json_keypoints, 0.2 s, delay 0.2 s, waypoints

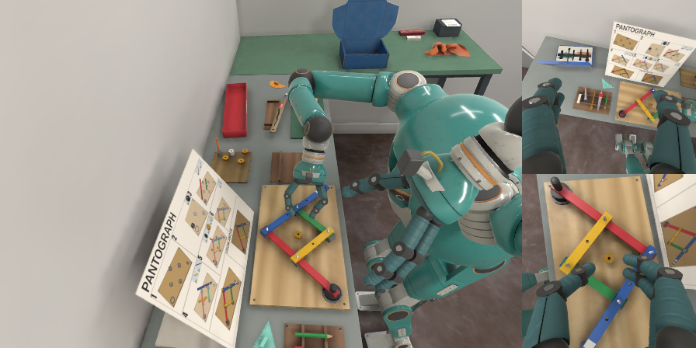R 419 52 100, 21 46 -86, 97 -22 12, 39, tips 0 -28 146, 12 27 146, -12 28 147. L 378 376 434, 68 -2 -74, 3 -100 6, 126, tips 0 75 145, 12 -74 147, -12 -74 147. Base. Camera 505 652 809, 3 -73 -68, -100 2 -6
{"right": {"points": [393.9, -3.0, 203.6, 390.4, 58.6, 96.6, 447.2, 45.7, 103.4], "thumb": [0.0, -28.3, 145.5], "index": [11.5, 27.4, 146.4], "middle": [-11.5, 27.6, 146.6]}, "left": {"points": [297.1, 378.3, 522.7, 380.8, 303.1, 438.7, 375.9, 448.9, 430.3], "thumb": [0.0, 75.1, 145.4], "index": [11.5, -74.1, 146.5], "middle": [-11.5, -74.1, 146.5]}, "base": [0.0, 0.0, 0.000]}

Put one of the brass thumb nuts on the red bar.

{"right": {"points": [416.0, 7.4, 209.3, 395.9, 53.6, 97.2, 448.0, 59.0, 102.5], "thumb": [0.0, -25.1, 145.5], "index": [11.5, 24.4, 146.4], "middle": [-11.5, 24.6, 145.6]}, "left": {"points": [296.9, 378.7, 522.0, 381.1, 303.0, 438.8, 376.4, 448.8, 429.7]}, "base": [0.0, 0.1, 0.000]}
